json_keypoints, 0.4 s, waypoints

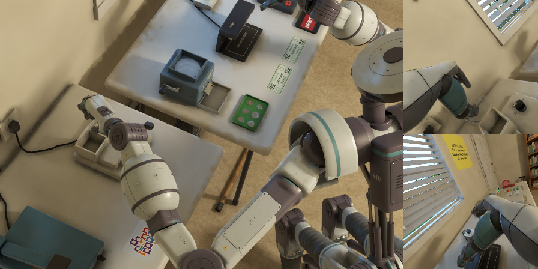R 764 55 346, 54 65 -53, 82 -56 14, 119, tips 21 -14 152, 30 130 154, 6 130 155. L 512 775 193, 41 30 -86, -84 -24 -49, 35, tips 21 -20 153, 21 -97 154, 8 -55 93. Camera -567 940 1677, 51 -27 -82, -35 -93 9
{"right": {"points": [699.7, -23.8, 409.8, 707.2, 93.7, 336.5, 820.9, 15.9, 355.3], "thumb": [21.3, -13.5, 151.9], "index": [30.0, 129.5, 153.6], "middle": [5.7, 130.2, 154.5]}, "left": {"points": [462.8, 738.9, 296.1, 489.1, 768.3, 179.5, 535.4, 781.7, 206.4], "thumb": [21.3, -20.0, 153.2], "index": [21.5, -96.6, 154.3], "middle": [8.3, -54.7, 93.2]}}

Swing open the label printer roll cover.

{"right": {"points": [699.8, -23.5, 409.6, 707.2, 94.0, 336.2, 820.9, 16.3, 355.0]}, "left": {"points": [500.4, 774.0, 315.4, 523.0, 801.1, 197.5, 571.8, 808.4, 221.3], "thumb": [21.3, -21.1, 153.2], "index": [21.3, -96.6, 154.2]}}
